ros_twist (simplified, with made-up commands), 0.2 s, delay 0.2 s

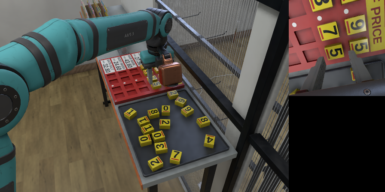R 469 638 53, 0 0 -100, 95 32 0, 43. Camera 449 -105 606, -3 76 -65, 100 1 -4

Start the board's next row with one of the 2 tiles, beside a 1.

twist: {linear: {x: 0.107, y: -0.091, z: -0.036}, angular: {x: 0.01, y: 0.00, z: -0.07}}
gripper: {position: 0.043}
